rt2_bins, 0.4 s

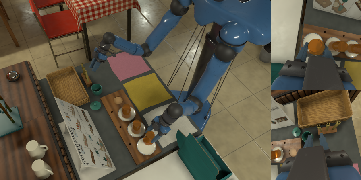R 675 -235 965, 59 10 -80, 4 -99 -10, 26. L 574 335 931, 51 -4 -86, 0 -100 4, 51. Base. Camera 949 785 2130, -30 -51 -81, -88 47 3

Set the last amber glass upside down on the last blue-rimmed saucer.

0 140 120 122 111 130 129 184 139 131 109 134 132 127 128 128 128 128
